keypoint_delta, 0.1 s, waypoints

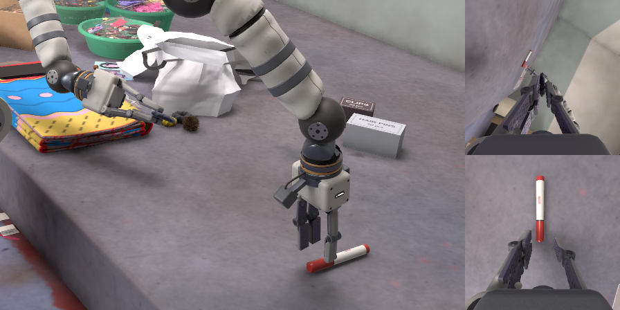R 205 623 1071, 14 98 15, 60 3 -80, 40. L -101 550 1392, 86 6 -51, 29 -88 38, 10. Camera 682, 4 41 91, 99 -10 0

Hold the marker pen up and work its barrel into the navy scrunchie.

R500515505500500500500500500 L500500500499504498501496502
